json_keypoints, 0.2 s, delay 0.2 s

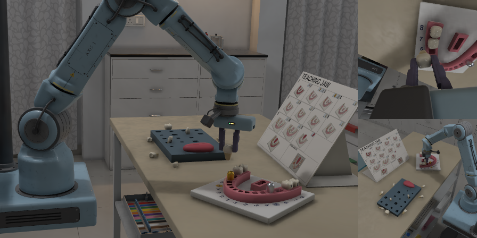R 521 -123 114, 0 0 -100, 79 -62 0, 26. Base. Camera 41 -1372 494, 26 94 -23, 96 -26 3
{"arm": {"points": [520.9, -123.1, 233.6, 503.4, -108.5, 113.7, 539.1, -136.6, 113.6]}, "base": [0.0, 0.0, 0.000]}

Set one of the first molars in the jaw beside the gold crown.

{"arm": {"points": [523.3, -158.1, 209.4, 508.1, -143.9, 89.5, 538.9, -170.9, 89.4]}}
